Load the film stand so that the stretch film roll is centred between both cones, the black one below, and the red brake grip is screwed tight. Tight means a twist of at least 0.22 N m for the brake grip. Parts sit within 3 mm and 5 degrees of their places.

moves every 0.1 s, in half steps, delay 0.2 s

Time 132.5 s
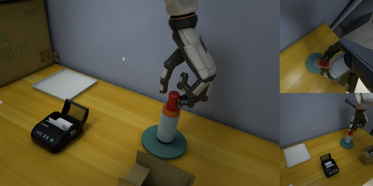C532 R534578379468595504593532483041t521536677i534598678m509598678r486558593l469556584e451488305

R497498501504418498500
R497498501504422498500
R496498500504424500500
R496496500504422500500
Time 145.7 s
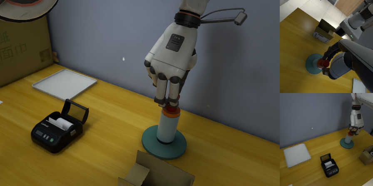C532 R535580378517595525447530421029t515542675i534589678m509594677r485561580l469560573e464504318

Rt500499500i500502500m500501500
R498488499t503493501i500508500m500506500r500499502l501497504
R499474497t504488501i500513500m500511500r501497509l500498504
R493450491t504483501i500518500m500516501r501498506l500499506
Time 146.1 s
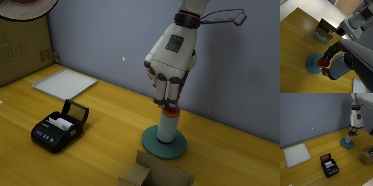C532 R534580378517595525447530421034t515539675i534593678m509597677r485561580l469560573e464504318

R486428485t503487501m500510501l500499503
R475418476r500500503l501500502
R465424468l502498505
R458430461
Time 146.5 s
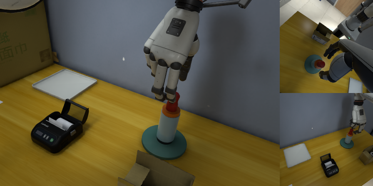C532 R533568376517595526447531421069t520522677i534611678m509612678r486558587l469557579e462501316

R454436457r499500503
R455450458r499500503l500500502
R463466464r500500503
R478484478r500499502
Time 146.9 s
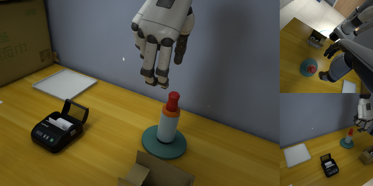C532 R524554368518595526447532421070t521520677i534612678m509612678r486558591l470555584e454491308

R490494489
hold
hold
R499500497500500500500
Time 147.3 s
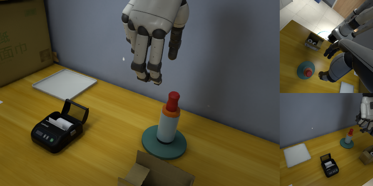C532 R520550365517595526447531421070t521520677i534612678m509612678r486557593l470556585e449486304

hold
hold
hold
hold
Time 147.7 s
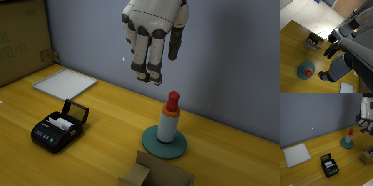C532 R520550365517595526447531421070t521520677i534612678m509612678r486557594l470556585e450486304

hold
hold
hold
hold
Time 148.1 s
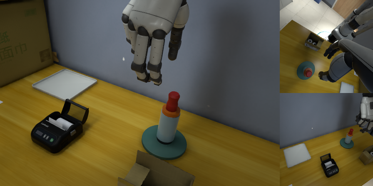C532 R520550365517595526447531421070t521520677i534612678m509612678r486557594l470556585e450486304

hold
hold
hold
hold
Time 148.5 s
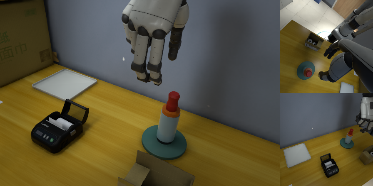C532 R520550365517595526447531421070t521520677i534612678m509612678r486557594l470556585e450487304

done
